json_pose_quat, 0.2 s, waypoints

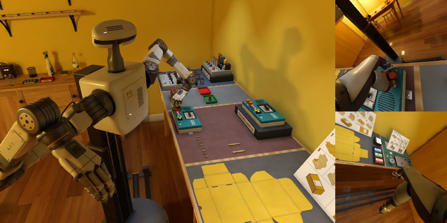R 326 -502 422, 0 0 -100, 100 0 0, 96, tips 15 -12 123, 21 106 124, 4 106 125, -13 107 122, -28 104 102. L 58 591 61, -8 1 -100, 43 90 -2, 20, tips 14 -30 124, 24 -66 125, 6 -64 125, -10 -43 56, -22 -42 51. Base. Camera 731 -831 891, -41 78 -48, 90 44 -5
{"right": {"position": [0.326, -0.502, 0.422], "rotation": [0.000, 0.707, 0.707, 0.000], "gripper": 0.096, "thumb": [0.015, -0.012, 0.123], "index": [0.021, 0.106, 0.124], "middle": [0.004, 0.106, 0.125], "ring": [-0.013, 0.107, 0.122], "little": [-0.028, 0.104, 0.102]}, "left": {"position": [0.058, 0.591, 0.061], "rotation": [0.039, -0.220, -0.975, 0.004], "gripper": 0.020, "thumb": [0.014, -0.030, 0.124], "index": [0.024, -0.066, 0.125], "middle": [0.006, -0.064, 0.125], "ring": [-0.010, -0.043, 0.056], "little": [-0.022, -0.042, 0.051]}, "base": [0.000, 0.000, 0.000]}

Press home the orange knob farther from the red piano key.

{"left": {"position": [0.058, 0.591, 0.062], "rotation": [0.038, -0.219, -0.975, 0.003], "gripper": 0.022, "thumb": [0.014, -0.028, 0.124], "index": [0.024, -0.064, 0.125], "middle": [0.006, -0.066, 0.125], "ring": [-0.010, -0.042, 0.057], "little": [-0.022, -0.041, 0.052]}}
